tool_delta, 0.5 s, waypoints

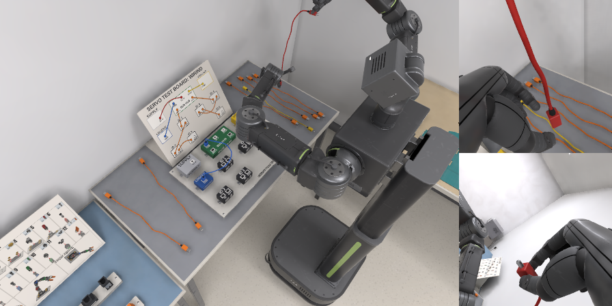R 277 679 1023, -59 74 -33, -43 -63 -65, 2, tips 13 28 104, 14 48 105, 5 38 52, -9 36 47, -18 35 43. L 191 1047 1059, 38 91 13, 37 -2 -93, 19, tips 12 -17 105, 12 -61 106, 5 -36 63, -8 -34 56, -18 -33 50. Base. Camera 2067, -1 84 55, 100 2 0

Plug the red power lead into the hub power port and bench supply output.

R500500500500500500498t502518493i504482492m500500500r500500500l500500500 L514501506500500499501t500500500i500500500m500500499r500500499l500499500 B500500500
